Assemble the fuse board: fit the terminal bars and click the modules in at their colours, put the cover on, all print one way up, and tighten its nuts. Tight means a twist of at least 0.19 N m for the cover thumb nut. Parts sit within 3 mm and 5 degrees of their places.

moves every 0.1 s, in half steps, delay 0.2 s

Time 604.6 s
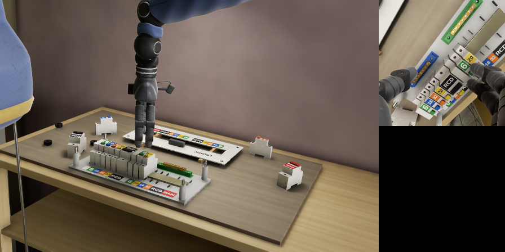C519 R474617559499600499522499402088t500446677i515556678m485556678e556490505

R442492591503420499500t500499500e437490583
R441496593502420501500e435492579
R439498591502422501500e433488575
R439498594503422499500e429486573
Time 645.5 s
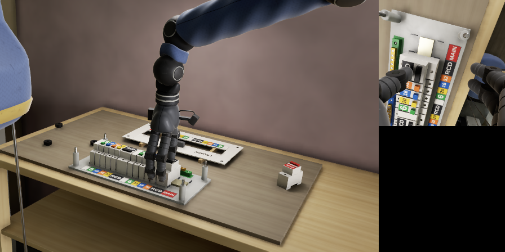C519 R494624521501600507472507404096t500439676i515557678m485557679e571494457

hold
R499526494t500510502
R498516499
R498504503t500511502
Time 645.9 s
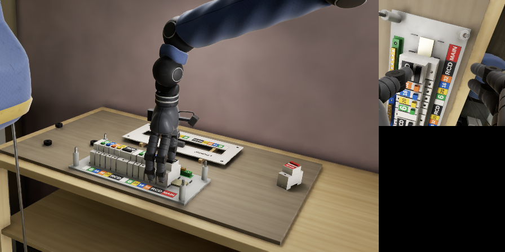C519 R494624521501600508472508404096t500439676i515557678m485557679e571494457

R498490503e494480534
R497478498
R495482497t500505500
Rt500495499
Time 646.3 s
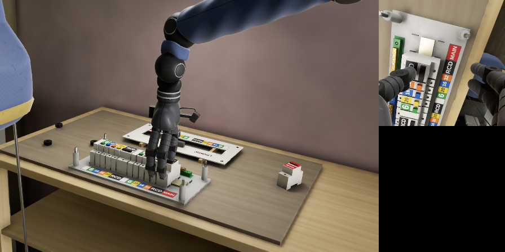C519 R494622522500600503472503404088t500447678i515557678m485557679e571492459

Rt500493499
R498496499t500493499
hold
hold
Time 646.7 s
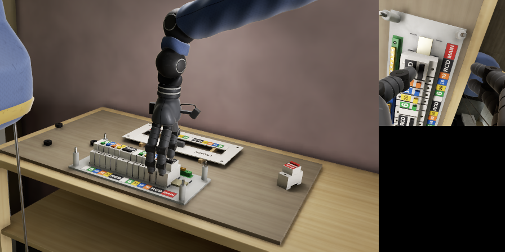C519 R494621522499600500472500404091t500444677i515557678m485557679e571490462

R495500497
R494502494
R495506497
R497512498
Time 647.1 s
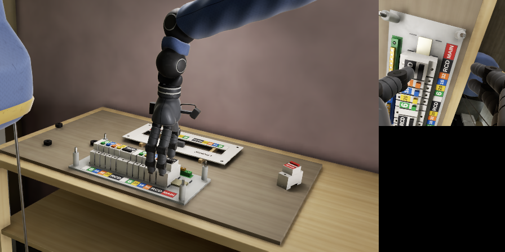C519 R494621522499600499472499404093t500442677i515557678m485557679e571490462

R498516496
R497520493
R498528492
R499532490
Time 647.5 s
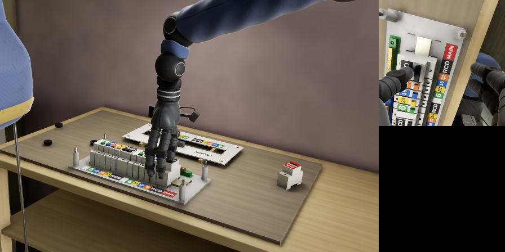C519 R493623521500600501472501404095t500440676i515557678m485557679e571491462

R498534492t500503501
R500534493
R501534496t500506502
R501532496483500503500
